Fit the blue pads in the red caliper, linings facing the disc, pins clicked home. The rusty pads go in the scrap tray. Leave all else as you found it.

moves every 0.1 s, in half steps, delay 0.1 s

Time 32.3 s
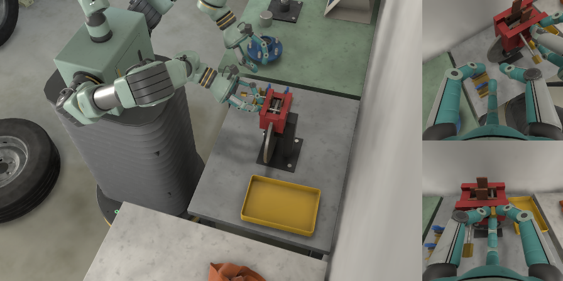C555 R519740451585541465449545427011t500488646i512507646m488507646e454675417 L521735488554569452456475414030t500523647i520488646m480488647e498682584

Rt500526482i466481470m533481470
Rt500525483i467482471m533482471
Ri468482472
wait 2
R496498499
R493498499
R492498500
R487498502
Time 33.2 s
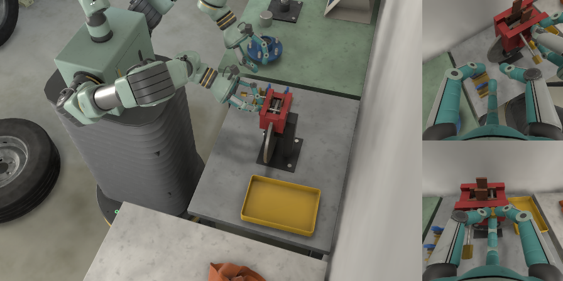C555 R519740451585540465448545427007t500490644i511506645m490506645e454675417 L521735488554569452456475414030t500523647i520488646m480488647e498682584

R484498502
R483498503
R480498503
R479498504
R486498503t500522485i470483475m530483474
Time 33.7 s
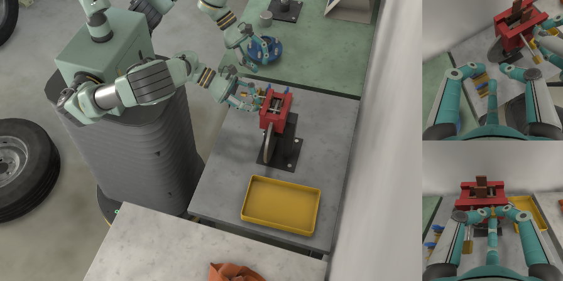C555 R517740451585540465448545427007t500490644i511506645m490506645e454674418 L521735488554569452456475414030t500523647i520488646m480488647e498682584

R490500502t500523485i469482474m531483474
R490498502t500522485i470483475m530483474
R487498502t500517490i476486483m524487482
R483498503t500519488i473485479m527485479
R479498504t500522486i470483476m530483475
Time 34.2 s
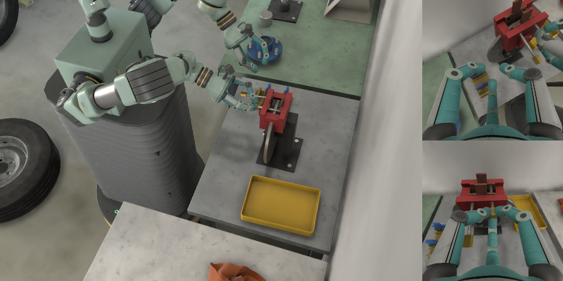C555 R515740452585540465448545427007t500489644i511506645m490506645e453673419 L521735487554569452456475414030t500523647i520488646m480488647e498682584

R473500507t500525483i467482471m532482471
R469500509
R468500510i467482472
R468500510t500524484e497484520
R468500510e495480526
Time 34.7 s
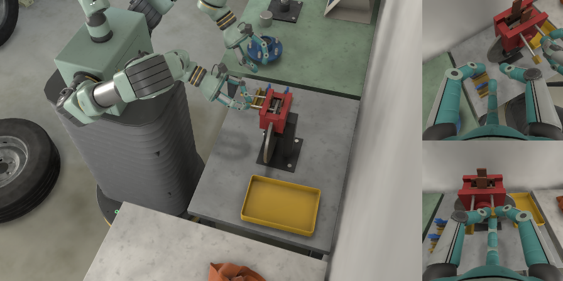C555 R510740454585540465448545427007t500490644i511506645m490506645e453672421 L521735487554569452456475414030t500523647i520488646m480488647e498682584

R466502509e495480528
R473504507e497488520
R479504504
hold
R493502501
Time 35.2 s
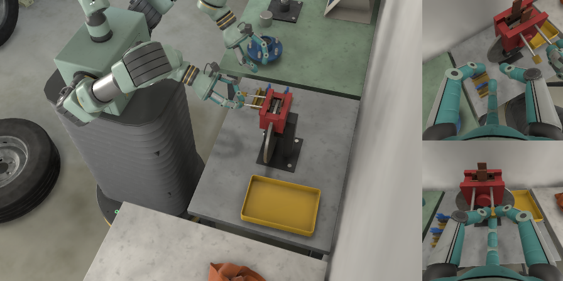C555 R505741455585540465448545427007t500490644i511506645m490506645e452668426 L521735488554569452456475414030t500523647i520488646m480488647e498682584

hold
hold
hold
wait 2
R496500499t500519488i473484479m528485478
R494502500t500514493i479488486m522488485
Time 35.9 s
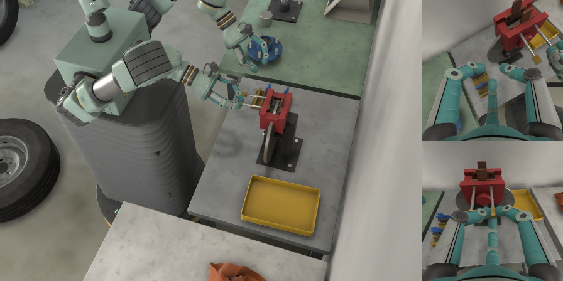C555 R505741456585540465448545427007t500490644i511506645m490506645e452668427 L521735488554569452456475414030t500523647i520488646m480488647e498682584

R494504500t500511494i483490489m518491488
R494504500t500509496i486492492m516492490
Rt500507496i488493493m514494491
Rt500505498i491495496m510495495
Rt500502499i497498498m504498498
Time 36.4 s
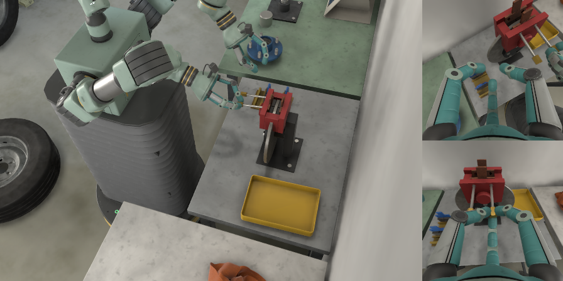C555 R505742456585540465448545427009t500488645i512506646m489506646e453668427 L521735488554569452456475414030t500523647i520488646m480488647e498682584

Rt500500499i500501500m499500500
Rt500499500i501501500m499501500
Rt500497500i502502500m498502500
Rt500496500i503502500m497502499
Rt500491500i507504500m493504499
Rt500493501i506504500m494503500
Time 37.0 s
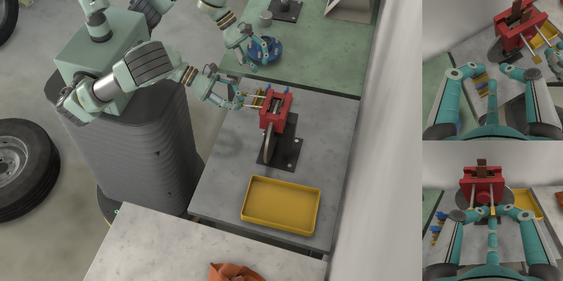C555 R504742456584541465448545427017t500484645i515508646m486508646e453668427 L521735488554569452456475414030t500523647i520488646m480488647e498682584

R497498500
Rt500498501i502502501
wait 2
R499500499
hold
R497502497
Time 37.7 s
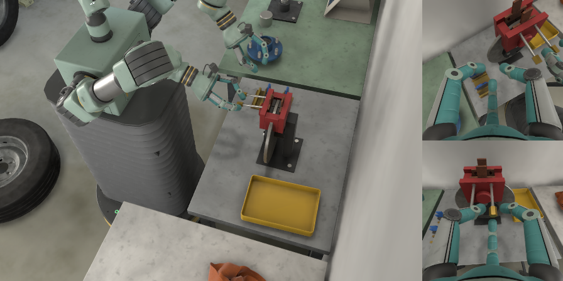C555 R505743456584541465448545427030t500477646i520512647m481511646e453669427 L521735488554569452456475414030t500523647i520488646m480488647e498682584

R492500500503500503500
R483500503504500507500
R477496506507500513500
R477490506509496517500
R486474500510490521500
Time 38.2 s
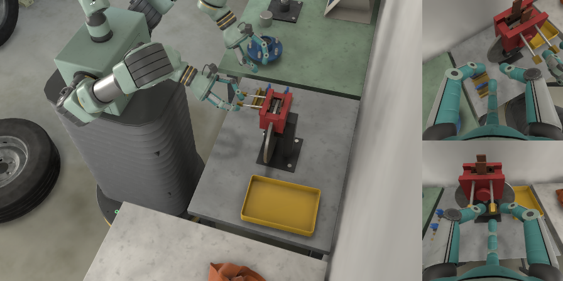C555 R502743457582545466446545428030t500477646i520512647m481511646e452669424 L521735488554569452456475414030t500523647i520488646m480488647e498682584

R497458494514480525500
R508444489519472527500
R517438486520466528500
R522438483519464527500
R528442483516462527500i499499500
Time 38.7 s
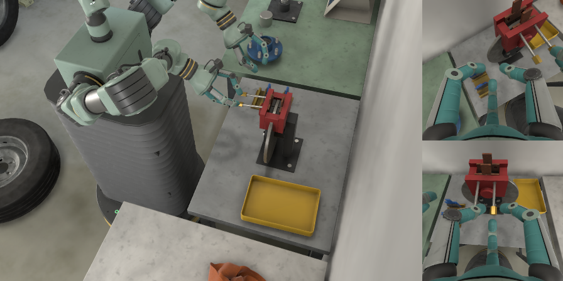C555 R503735456576563485450543425030t500477646i520512647m481511647e440672400 L521735487554569452456475414030t500523647i520488646m480488647e498682584

R534448483514458522500t500503499i495497498m505498498
R538454481513456521500t500502500i498499500m502499500
R545462477513454515500t500503499i496498498m504498498
R548470474511452511500t500500501i500500501m499500501
R552480473511452508500t500502499i497498499m503498499
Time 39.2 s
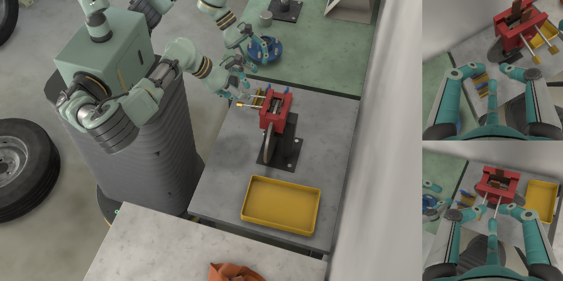C555 R511726453565575513467543416023t500480646i517510646m484510645e434681386 L521735487554569452456475414030t500523647i520488646m480488647e498682584

R553486474511452506500t500499501i502501501m498501501
R552492475511452506500i501500501m499501501
R552496475513452504500t500499501
R549500478514452503500
R546504478514452503500
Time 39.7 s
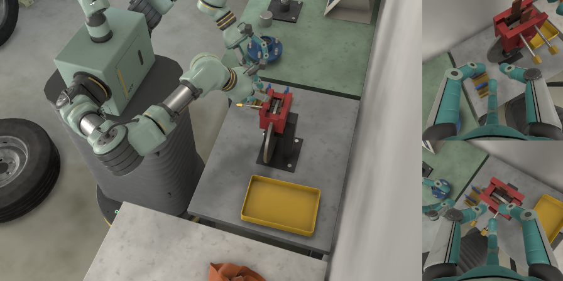C555 R522724448552576540493550414025t500479647i518510647m483510647e438693381 L521735487554569452456475414030t500523647i520488646m480488647e498682584

R545508480514454503500
R541510481514456503500
R534510486514460503500
R528510488513466501500
R523508491510472501500
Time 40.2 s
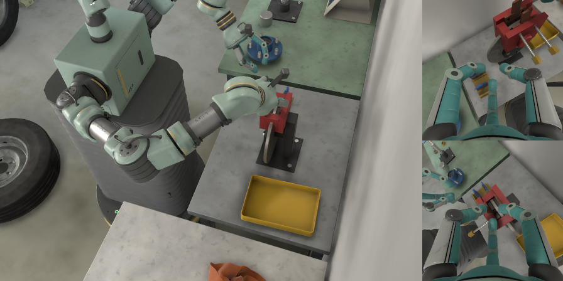C555 R530726445536572559516558420025t500479647i518510647m482510647e445701384 L521735487554569452456475414030t500523647i520488646m480488647e498682584

R518506493509478503500
R510504496506484503500
R506502497504490501500
R501500499
hold
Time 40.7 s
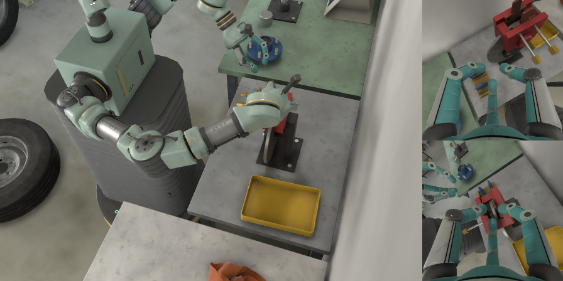C555 R534728443524568569527563427025t500479647i518510647m482510647e452705389 L521735487554569452456475414030t500523647i520488646m480488647e498682584

hold
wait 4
R500508508
R503516517500498500500
R506526525
R507530530
